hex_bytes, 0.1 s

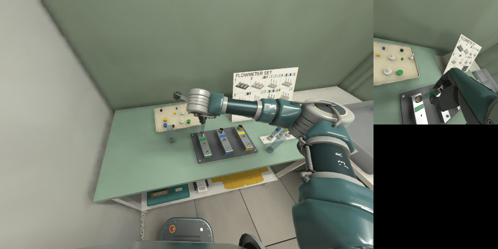R 83 458 408, 1 100 0, 56 -1 83, 4, tips 15 34 124, 16 61 125, 7 45 63, -10 43 55, -22 42 51. Base. Camera 1477, 0 77 64, 100 0 0

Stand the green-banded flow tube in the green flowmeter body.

7FB7FF817800800800FFF800800800800800800800800800800800800800800800800800800
